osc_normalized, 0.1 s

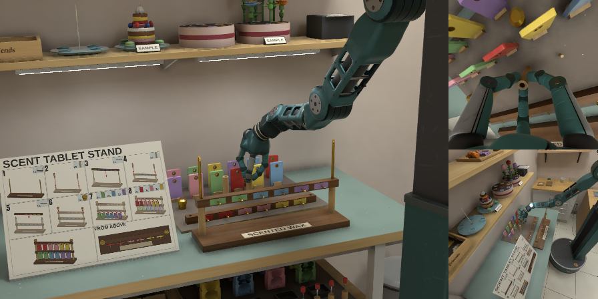R 663 -41 80, 24 7 -97, -92 -29 -25, 14, tips 0 -14 153, 14 8 153, -14 8 153. Base. Camera -725 952 667, 81 -52 -28, -55 -83 -3

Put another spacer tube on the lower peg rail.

[0.000, 0.000, 0.000, 0.000, 0.000, 0.000, 1.00, 0.000, 0.024, -0.011, -0.026, -0.020, -0.016, 0.026, -0.013, -0.016, 0.000, 0.000, 0.000]
